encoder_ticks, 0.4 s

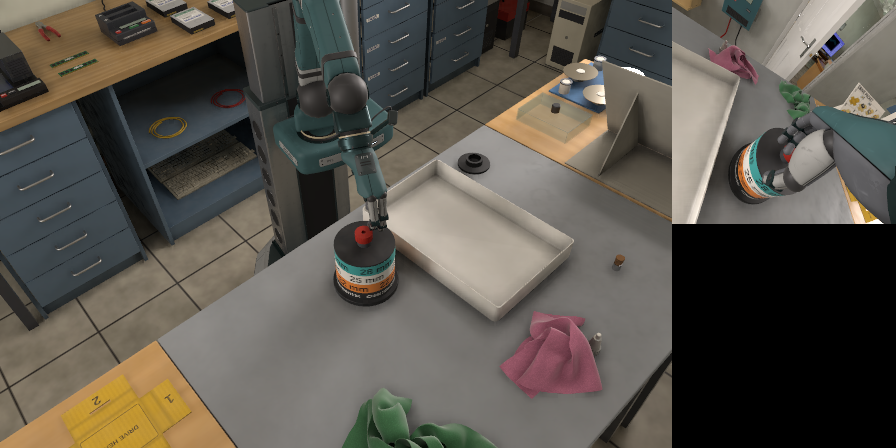R joints 18 5 103 34 0, 570 -146 154, 1 -1 -100, 95 -30 1, 41, tips 15 16 125, 21 77 126, 5 66 122. Torso joints 468. Base. Camera 1242 -553 930, -63 31 -71, 49 87 -7
2249,2108,3219,2440,2046,41,15,16,125,21,77,126,5,66,122,468,0,0,2048

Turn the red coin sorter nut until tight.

2272,2146,3181,2442,2044,52,15,16,125,21,78,126,5,88,127,468,0,0,2047
